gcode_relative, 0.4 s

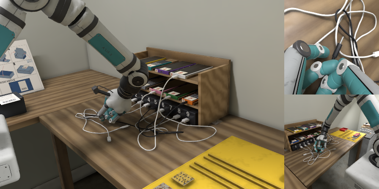R 510 145 15, -30 57 -76, 95 28 -15, 20, tips 0 -20 145, -21 7 91, 11 15 146, 15 2 115, 9 -8 116. Base. Camera 165 -793 459, 45 83 -34, 86 -50 -7

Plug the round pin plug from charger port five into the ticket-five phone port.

G91 G1 X0.0 Y0.0 Z0.0 A0.0 B0.0 C0.0 S14.3
M100 (thumb) 0.0 2.2 1.0
M100 (middle) -2.0 -2.1 0.1
